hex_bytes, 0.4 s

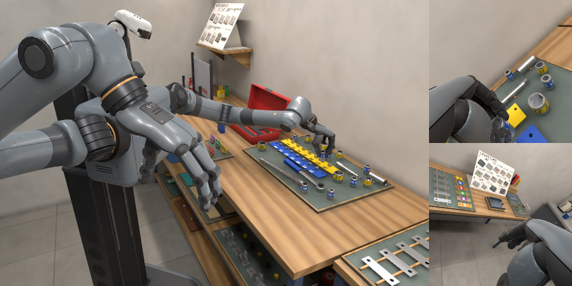R -61 254 399, 0 100 0, 94 0 -35, 96, tips 17 -13 122, 29 106 123, 6 107 125, -18 107 121. L 409 551 1063, 4 100 -1, -97 4 -25, 12, tips 16 -33 122, 25 -60 124, 6 -63 124, -13 -42 57. Base. Camera 1453, -1 42 91, 100 2 0

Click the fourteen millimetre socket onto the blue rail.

8008008008008008000008008008008008008008008008008008008003F98DC808829805946FFF80080080080080080080080A7F47FF7F17F3800800800
